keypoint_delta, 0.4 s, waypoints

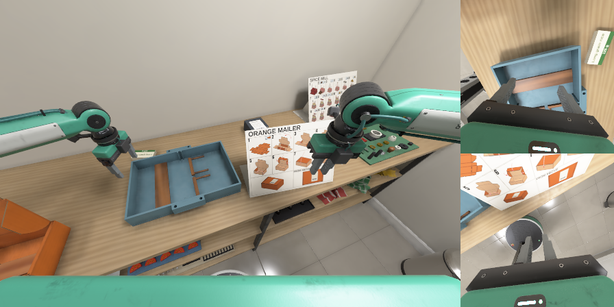R 264 362 283, 0 100 0, 100 0 0, 22. L -392 447 376, 0 100 -1, 6 1 100, 90. Base. Head 0 46. Camera 1497, 0 72 70, 100 0 0

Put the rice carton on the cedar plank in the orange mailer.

R500499499500500502500500502 L460450590494500500506500500 B500500500
